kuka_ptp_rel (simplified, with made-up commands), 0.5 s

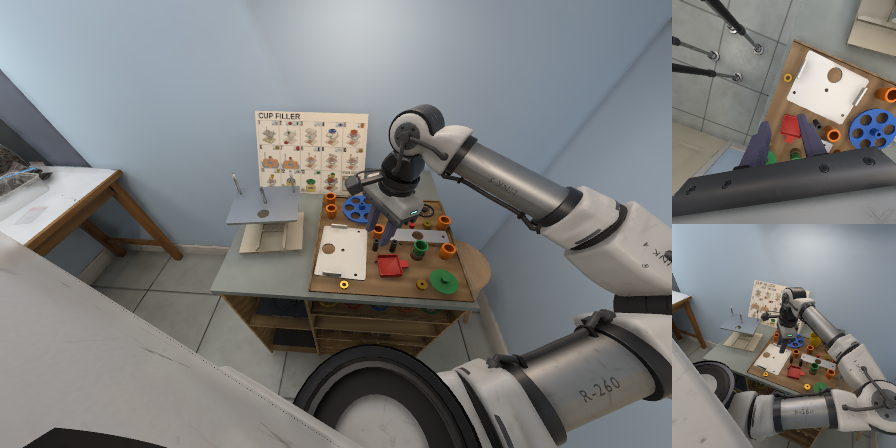R joints 55 100 -69 126 -61 97 -69, 566 79 1022, -12 9 -99, 58 82 0, 38. Torso joints 610. Base. Camera 242 33 1400, 61 28 -74, 41 -91 0

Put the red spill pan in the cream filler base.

PTP_REL {A1 6.14, A2 -7.69, A3 -11.86, A4 -5.93, A5 -10.33, A6 -5.32, A7 0.92}
